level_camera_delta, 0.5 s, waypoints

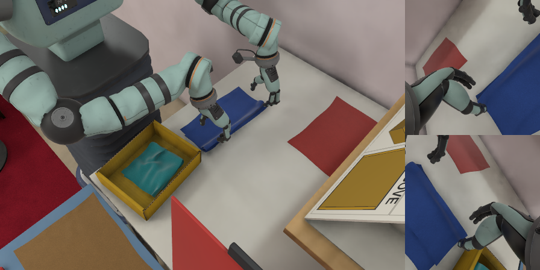R 19 698 517, -23 96 16, 79 28 -55, 48, tips 12 9 105, 18 70 105, 3 70 105. L 162 708 648, -23 94 24, -63 -34 70, 47, tips 12 -9 105, 18 -69 105, 3 -69 106. Base. Camera 780, -1 81 58, 100 1 0

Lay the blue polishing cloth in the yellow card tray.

R501494500498497496502t500499500i500501500m500501500 L503485498492506492502t500501500i500499500m500499500 B500500500
